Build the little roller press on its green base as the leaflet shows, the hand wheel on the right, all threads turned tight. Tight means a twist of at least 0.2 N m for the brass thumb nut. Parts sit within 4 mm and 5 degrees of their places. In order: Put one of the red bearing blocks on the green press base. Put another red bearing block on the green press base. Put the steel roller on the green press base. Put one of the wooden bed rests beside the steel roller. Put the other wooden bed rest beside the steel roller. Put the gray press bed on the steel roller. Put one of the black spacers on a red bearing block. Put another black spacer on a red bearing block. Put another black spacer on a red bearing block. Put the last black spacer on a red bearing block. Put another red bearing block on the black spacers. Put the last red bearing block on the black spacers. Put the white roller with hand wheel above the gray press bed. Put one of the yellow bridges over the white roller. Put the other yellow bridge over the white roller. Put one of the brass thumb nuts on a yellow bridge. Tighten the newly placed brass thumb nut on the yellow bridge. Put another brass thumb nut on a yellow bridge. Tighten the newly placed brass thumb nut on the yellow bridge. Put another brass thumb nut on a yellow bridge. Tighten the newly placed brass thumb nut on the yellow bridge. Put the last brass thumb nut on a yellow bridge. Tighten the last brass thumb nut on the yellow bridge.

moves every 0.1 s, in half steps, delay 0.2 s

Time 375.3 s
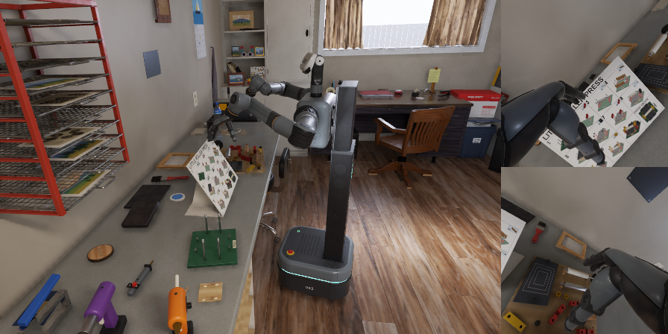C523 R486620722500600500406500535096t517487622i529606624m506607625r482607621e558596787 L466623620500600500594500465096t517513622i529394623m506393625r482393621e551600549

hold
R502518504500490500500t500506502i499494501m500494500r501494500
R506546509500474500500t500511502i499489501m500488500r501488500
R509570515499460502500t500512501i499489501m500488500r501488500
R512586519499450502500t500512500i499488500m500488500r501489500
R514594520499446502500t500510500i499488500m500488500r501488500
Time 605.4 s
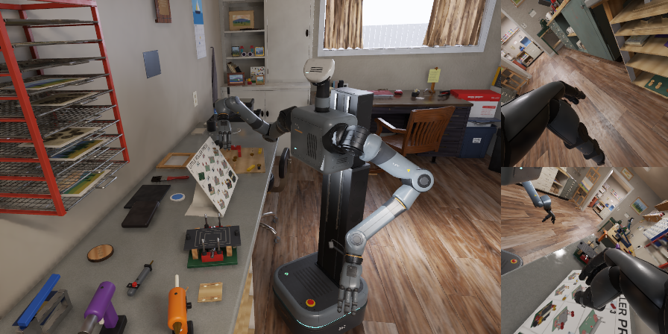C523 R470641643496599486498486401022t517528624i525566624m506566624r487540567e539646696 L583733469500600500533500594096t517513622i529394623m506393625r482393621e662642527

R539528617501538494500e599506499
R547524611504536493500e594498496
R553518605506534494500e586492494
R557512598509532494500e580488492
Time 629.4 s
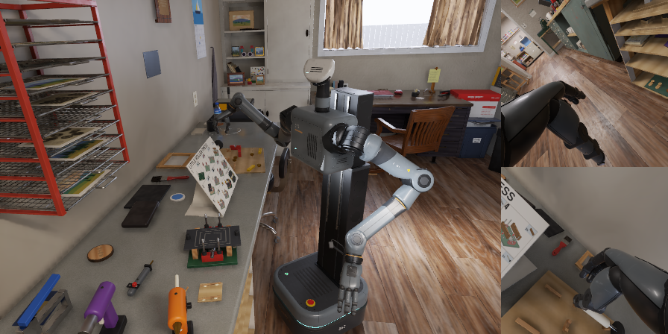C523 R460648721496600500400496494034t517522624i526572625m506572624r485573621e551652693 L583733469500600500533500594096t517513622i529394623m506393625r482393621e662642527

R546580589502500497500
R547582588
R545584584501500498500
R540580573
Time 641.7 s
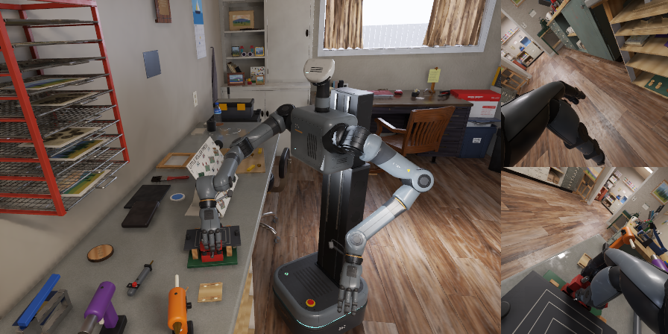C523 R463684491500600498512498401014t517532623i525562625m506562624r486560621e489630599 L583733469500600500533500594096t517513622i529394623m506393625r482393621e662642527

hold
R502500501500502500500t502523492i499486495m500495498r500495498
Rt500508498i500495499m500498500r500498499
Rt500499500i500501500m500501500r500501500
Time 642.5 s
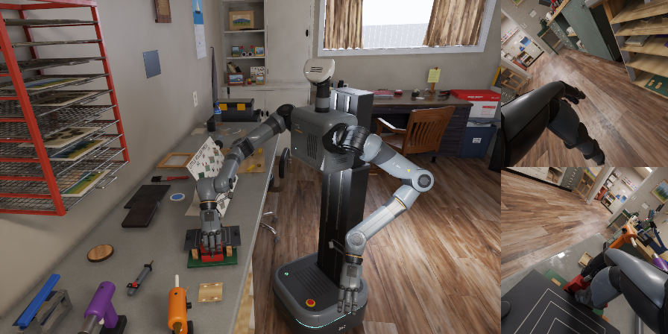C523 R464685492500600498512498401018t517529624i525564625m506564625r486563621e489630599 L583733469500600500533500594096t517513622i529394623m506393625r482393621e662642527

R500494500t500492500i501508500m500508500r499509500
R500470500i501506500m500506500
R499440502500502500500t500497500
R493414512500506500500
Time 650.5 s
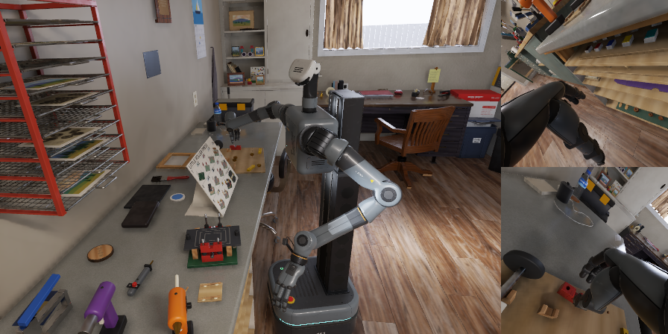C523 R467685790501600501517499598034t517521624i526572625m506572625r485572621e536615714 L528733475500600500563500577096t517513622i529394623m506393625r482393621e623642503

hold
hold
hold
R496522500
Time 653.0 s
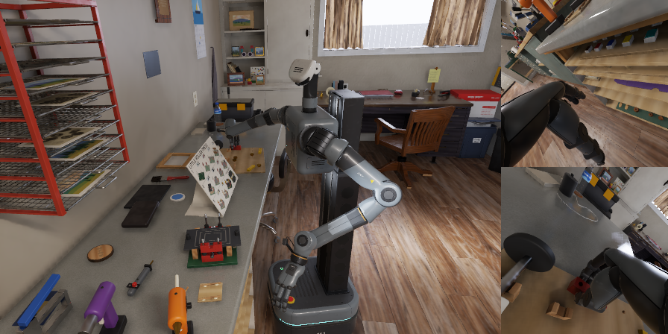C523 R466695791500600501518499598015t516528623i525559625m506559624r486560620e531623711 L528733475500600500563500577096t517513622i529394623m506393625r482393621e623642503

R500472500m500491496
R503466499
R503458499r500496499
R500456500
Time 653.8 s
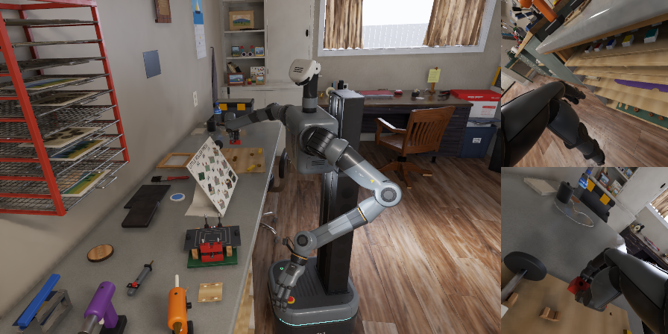C523 R466684791500600501518499598014t516528623i525559625m506559624r486559621e535616714 L528733475500600500563500577096t517513622i529394623m506393625r482393621e623642503

R486472489e497480501
R470444472
R457428455
R447424437
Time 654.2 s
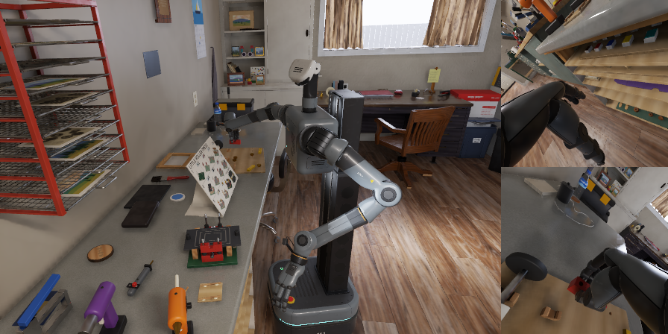C523 R463680789500600501518499598014t516528623i525559625m506559624r486559621e534612714 L528733475500600499563501577096t517513622i529394623m506393625r482393621e623642503

R440424426497502501500
R437426415
R440432407497500501500
R444436400
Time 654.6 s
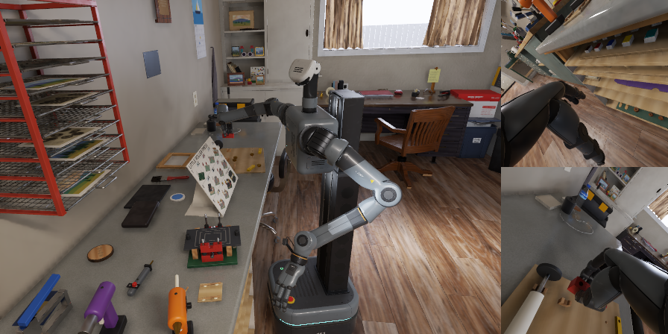C523 R451664775499600501518500598014t516528623i525559625m506559624r486559621e531607713 L528733475500600500563500577096t517513622i529394623m506393625r482393621e623642503

R446442397496500502500
R445446394496498502500
R449450392497486501500e470496488
R452452386499474502500e479492492
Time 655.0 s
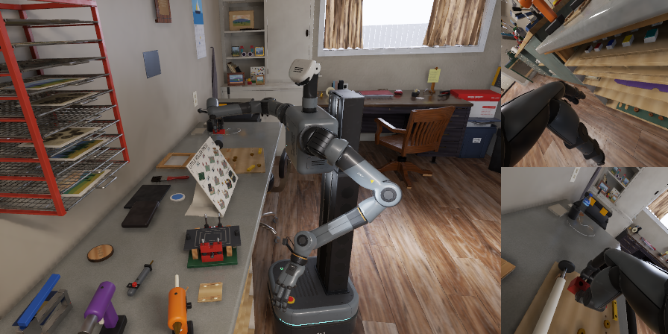C523 R439651753498600499518501598014t516528623i525559625m506559624r486559621e525607711 L528733475500600500563500577096t517513622i529394623m506393625r482393621e623642503

R458456385498464503500e486492496
R459460383498454503500
R461462383498450503500
R463464381498450503500
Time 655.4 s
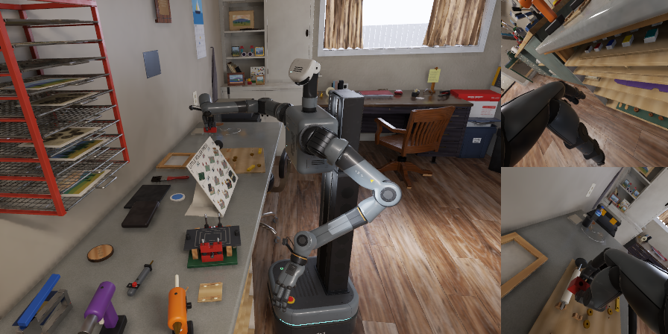C523 R428641729496600498497502600014t516528623i525559625m506559624r486559621e521606710 L528733475500600500563500577096t517513622i529394623m506393625r482393621e623642503

R464470379500450504500
R466470379500450504500
R472474377501450503500e470504484
R473476376501452503500e469504481
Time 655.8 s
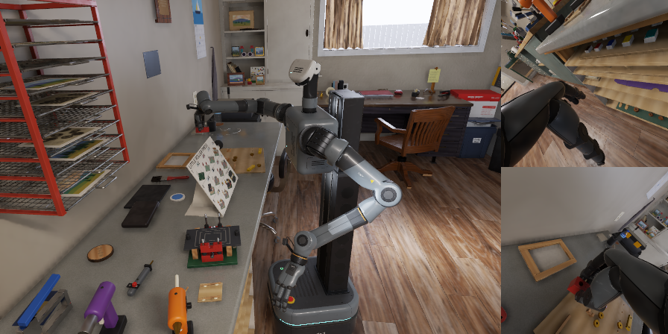C523 R419633699495600497455501589014t516528623i525559625m506559624r486559621e517607708 L528733475500600500563500577096t517513622i529394623m506393625r482393621e623642503

R476478375500452504500e464506478
R478482374500450504500
R481484374501450503500
R481486374502450504500
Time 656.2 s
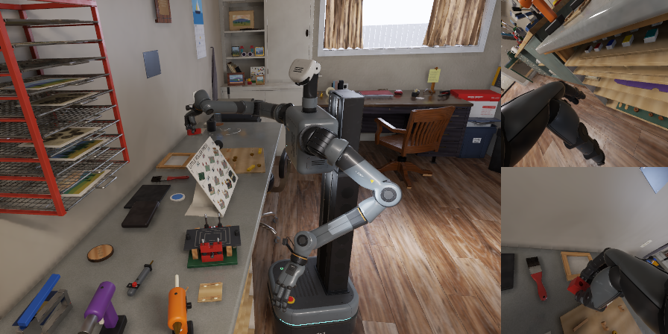C523 R414628675494600496429498570014t516528623i525559625m506559624r486559621e509609703 L528733475500600500563500577096t517513622i529394623m506393625r482393621e623642503

R484488373502452504500
R488490373502452504500e460506462
R492494371501450503500e463502461
R494498372501450503500
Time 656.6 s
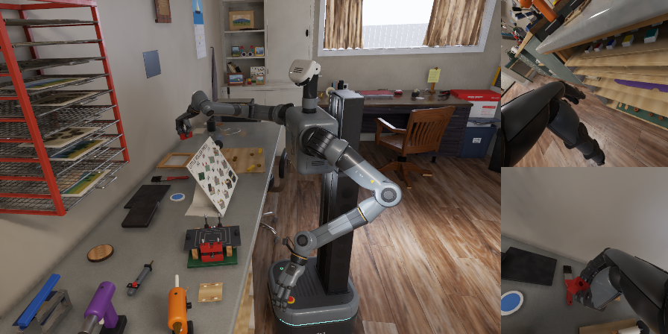C523 R409626643493600496406495534014t516528623i525559625m506559624r486559621e499611694 L528733475500600500563500577096t517513622i529394623m506393625r482393621e623642503

R497500371502452504500
R501502372503452502500
R504504371503450502500
R507508373502450501500
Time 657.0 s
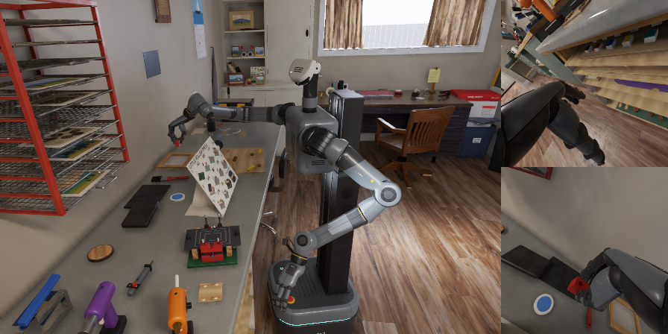C523 R408626618493600495400493502014t516528623i525559625m506559624r486559621e490613683 L528733475500600500563500577096t517513622i529394623m506393625r482393621e623642503

R511512375502452501500
R515516376502452501500e472496438
R521518374502450501500t505531487m500492497r500495498
R526522377502450501500
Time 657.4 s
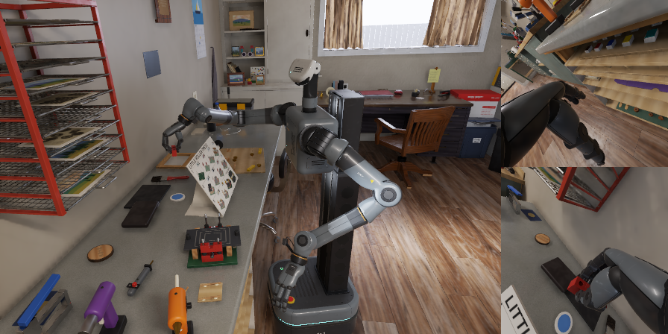C523 R409628587495600496409493460014t516528623i525559625m506559624r486559621e483613669 L528733475500600500563500577096t517513622i529394623m506393625r482393621e623642503

R531528381502452501500
R538532385502452501500
R547536388502452501500
R556542393503452499500
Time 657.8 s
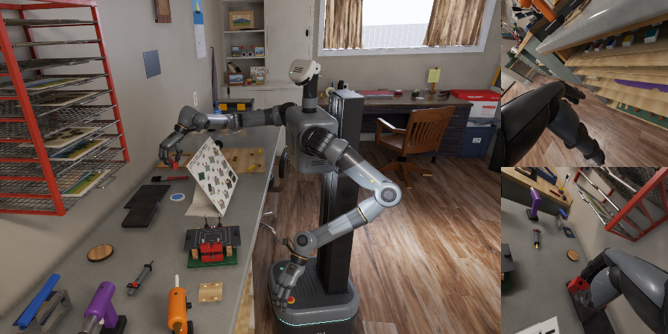C523 R415633563496600496427494432014t517529623i525559625m506559625r486559620e479614653 L528733475500600500563500577096t517513622i529394623m506393625r482393621e623642503

R564550403503452499500
R574556414501452498500
R586560433501450498500
R595566452500450500500e508528484
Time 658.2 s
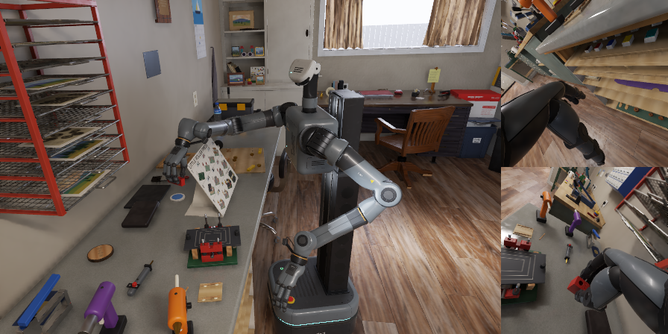C523 R427643540497600497457496410014t517529623i525559625m506559625r486559620e479617639 L528733475500600500563500577096t517513622i529394623m506393625r482393621e623642503

R599568476500452500500
R597566498501454498500
R584562516501464498500
R565552524499476497500
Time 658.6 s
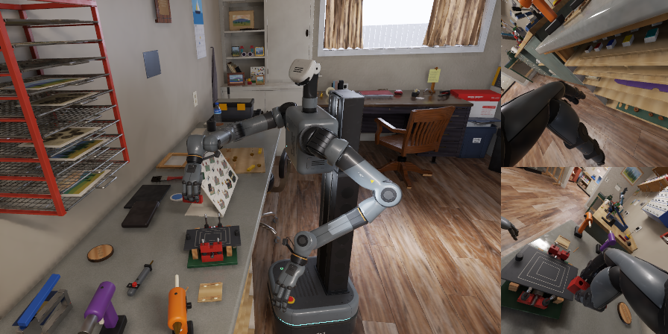C523 R448658530498600497493497400014t517529623i525559625m506559625r486559620e481624639 L528733475500600500563500577096t517513622i529394623m506393625r482393621e623642503

R536530517499488497500
hold
hold
hold
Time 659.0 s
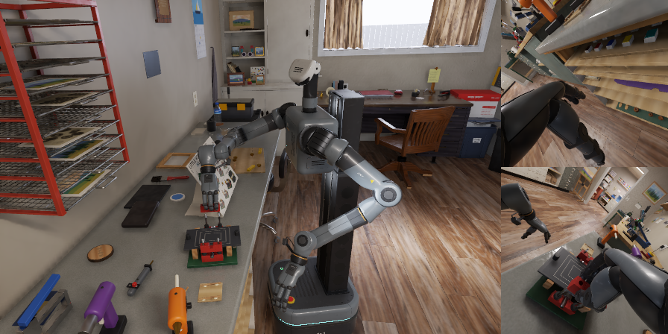C523 R460667534499600497509497400014t517529623i525559625m506559625r486559620e482629643 L528733475500600500563500577096t517513622i529394623m506393625r482393621e623642503

hold
hold
R503500499
R507502497503498499500
R508504498
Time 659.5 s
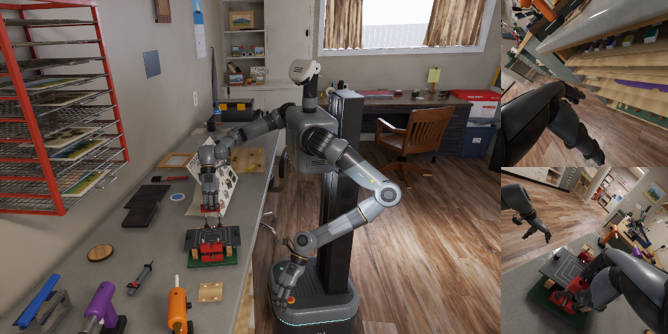C523 R460667534500600497509497400014t517529623i525559625m506559625r486559620e482629643 L528733475500600500563500577096t517513622i529394623m506393625r482393621e623642503

R504506498
R500508500
R500508500
R500508500
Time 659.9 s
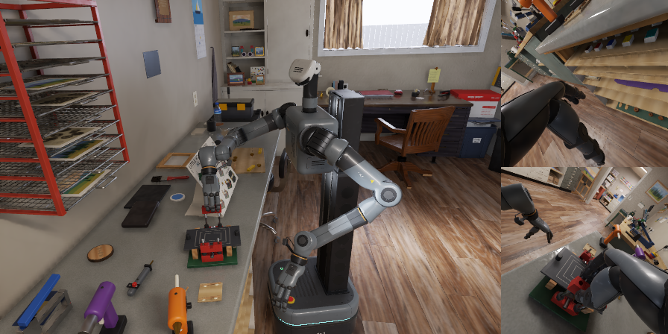C523 R461669533500600498510498400014t517529623i525559625m506559625r486559620e483630642 L528733475500600500563500577096t517513622i529394623m506393625r482393621e623642503

R500506500
R500504500
R502504501
R502504501t503530488i498480491r500496499
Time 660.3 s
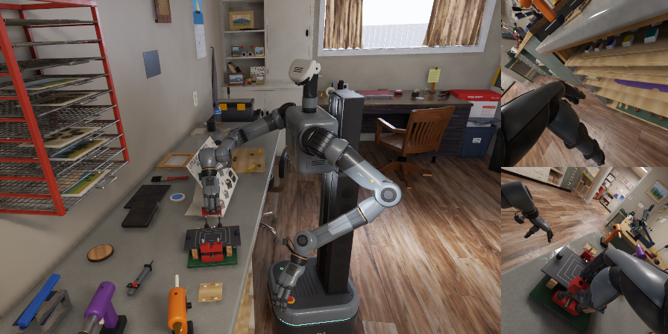C523 R461670533500600498509498400014t517529623i525559625m506559625r486559620e483630642 L528733475500600500563500577096t517513622i529394623m506393625r482393621e623642503

R500506500
R500508500
R500508500
R500508500
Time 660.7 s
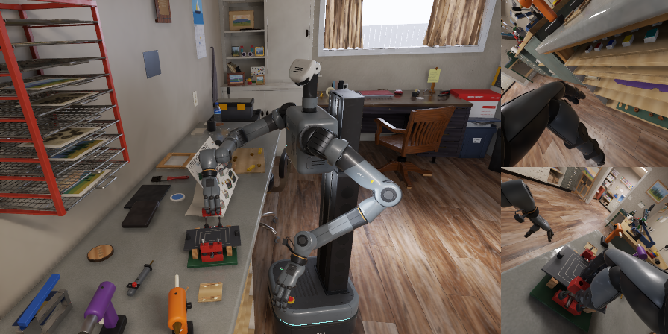C523 R461672533500600498509498400014t517529623i525559625m506559625r486559621e483631642 L528733475500600500563500577096t517513622i529394623m506393625r482393621e623642503

R502510501
R502510501
R500508500
R500508500
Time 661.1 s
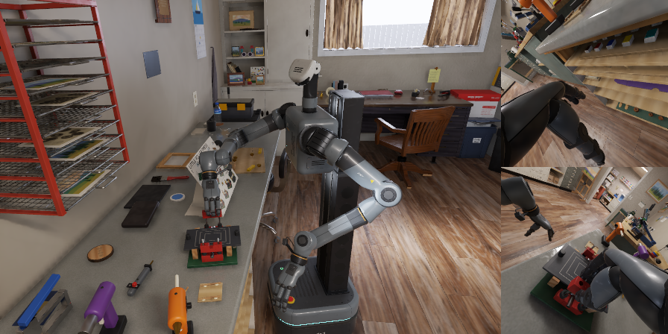C523 R461674533500600498509498400014t517529623i525559625m506559625r486559621e484632642 L528733475500600500563500577096t517513622i529394623m506393625r482393621e623642503

hold
hold
hold
hold
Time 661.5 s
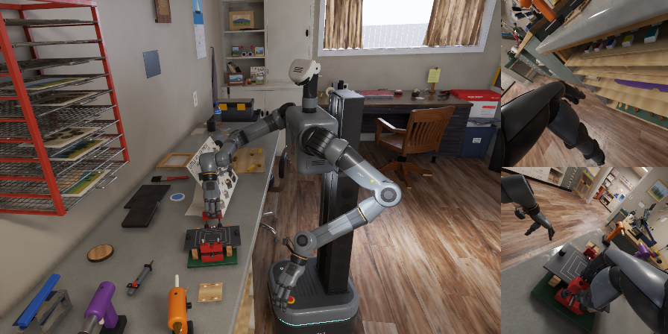C523 R461675533500600498509498400014t517529623i525559625m506559625r486559621e484632642 L528733475500600500563500577096t517513622i529394623m506393625r482393621e623642503

R500514500
R500528500
R500532500
R501526503
R502522501
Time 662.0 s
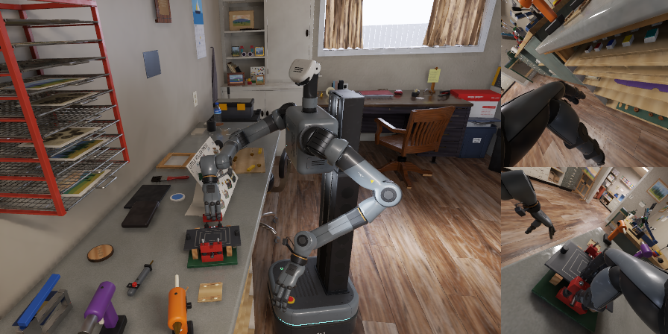C523 R461680533500600498510498400014t517529623i525559625m506559625r486559621e485634642 L528733475500600500563500577096t517513622i529394623m506393625r482393621e623642503

R500518500
R500510500r500495498
hold
hold
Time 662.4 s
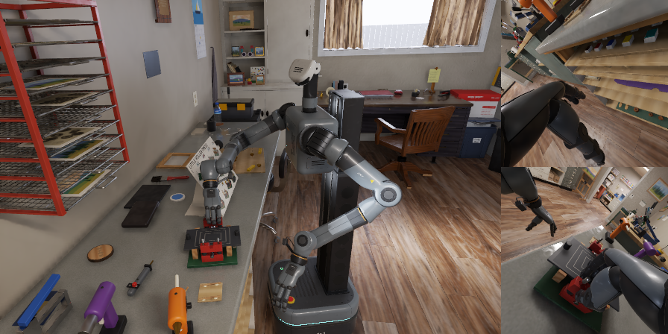C523 R461684533500600498509498400014t517529623i525559625m506559625r486559621e486636641 L528733475500600500563500577096t517513622i529394623m506393625r482393621e623642503

Rt502516495i499490496m500496498r500497499
R500500500500502500500t500501500i500499500m500499500r500500501
Rt500499500i500501500m500501500r500501500
R499500502500498500500t500499500i500502500m500502500r500502500
Rt500499500i500502500m500503500r500503499
R500500500t500498500i500502500m500503500r500503500
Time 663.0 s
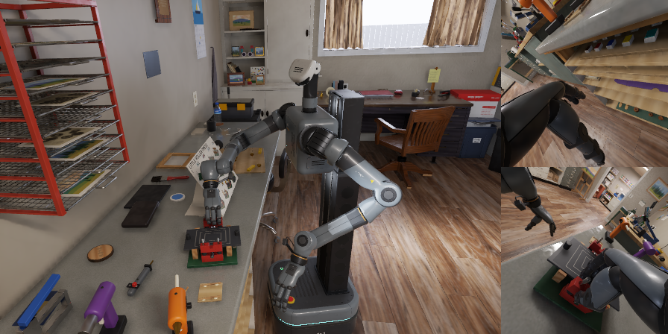C523 R461684533500600498509498400018t517526623i525561625m506561625r486560621e486636642 L528733475500600500563500577096t517513622i529394623m506393625r482393621e623642503

Rt500493500i501510500m500509500r499509500
R500494500t500489500i501514500m500513500r499510500
R500468500t500488500i502516500m500514500r499515500
R501438503t500493500m500511500r499512500
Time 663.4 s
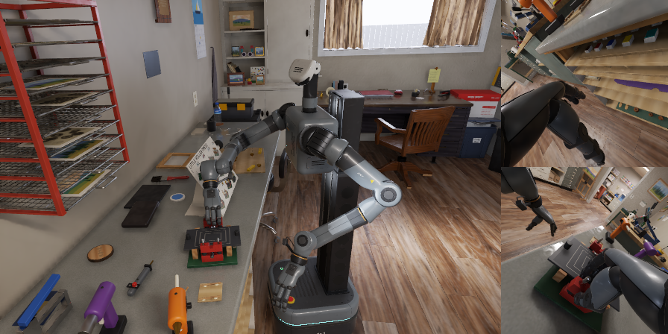C523 R461683533500600498510498400033t517520623i526570625m506570625r485569621e485636642 L528733475500600500563500577096t517513622i529394623m506393625r482393621e623642503

R500414516501504498500e482462517
R497402531501508498500
R493400554500514500500
R492406575500520500500
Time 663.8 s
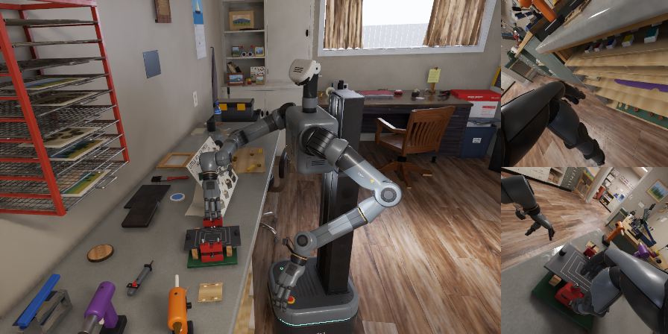C523 R460669535500600499508499400050t516513623i527580625m506580625r484580621e482629646 L528733475500600500563500577096t517513622i529394623m506393625r482393621e623642503

R489416591501522498500
R488424600499522497500
R486432604499522497500
R484440607501524498500
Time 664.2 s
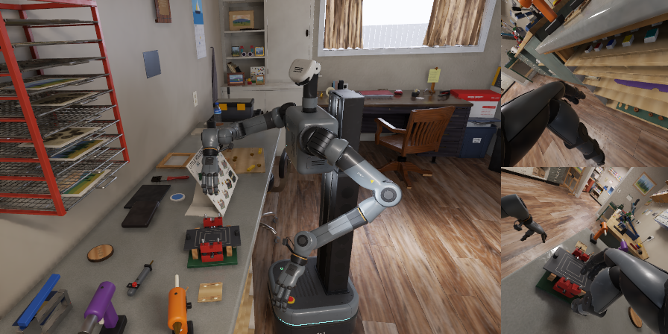C523 R459649553500600498493498400051t516513623i527580625m506581625r484580621e483623663 L528733475500600500563500577096t517513622i529394623m506393625r482393621e623642503

R482446611501524498500
R481450615499522497500
R482456618500522496500e550468587
R481462620500524496500
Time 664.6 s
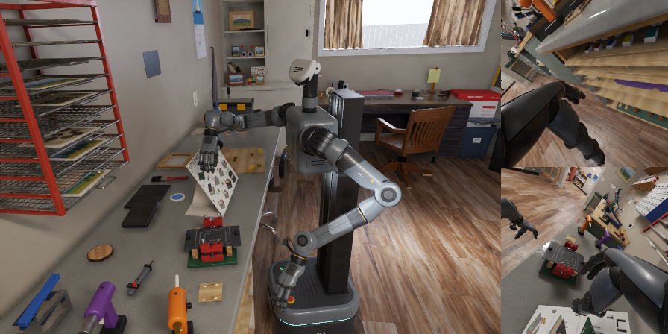C523 R456636576500600497475497403051t516513623i527580625m506581625r484580621e491619683 L528733475500600500563500577096t517513622i529394623m506393625r482393621e623642503

R480466621501524498500
R479470623501522498500
R479476623501522498500
R479482623499524497500
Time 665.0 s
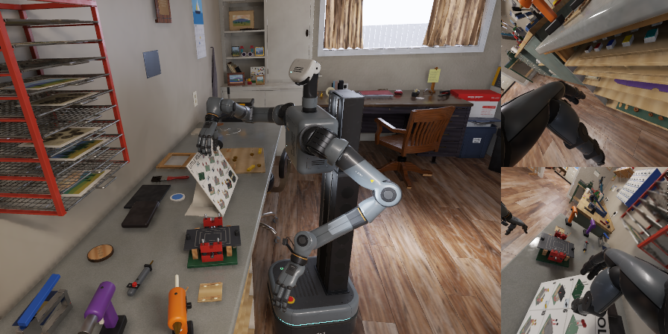C523 R452627603500600497459497409051t516513623i527580625m506581625r484580621e506612700 L528733475500600500563500577096t517513622i529394623m506393625r482393621e623642503

R478486625499524497500
R478488627502524497500
R478494627501524498500
R479498626501524498500
